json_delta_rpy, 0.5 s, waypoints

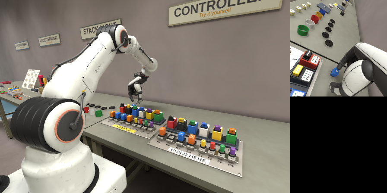R 741 247 834, -1 -1 -100, 21 98 -1, 28, tips 21 32 177, 22 101 178, 9 62 105, -14 57 94, -30 55 85. Base. Camera -85 -353 1150, 82 51 -28, 52 -85 -4

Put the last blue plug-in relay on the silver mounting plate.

{"arm": {"position": {"x": 19.3, "y": 34.9, "z": -21.4}, "rotation": {"roll": 0.6, "pitch": -0.7, "yaw": 2.1}, "thumb": {"thumb_x": 0.4, "thumb_y": 0.9, "thumb_z": 0.1}, "index": {"index_x": 0.1, "index_y": -1.0, "index_z": 0.2}, "middle": {"middle_x": -0.1, "middle_y": 0.2, "middle_z": 0.3}, "ring": {"ring_x": -0.1, "ring_y": 0.2, "ring_z": -0.3}, "little": {"little_x": 0.1, "little_y": 0.5, "little_z": -0.5}}, "base": {"forward": 0.0, "left": -0.4, "turn_left": 0.0}}
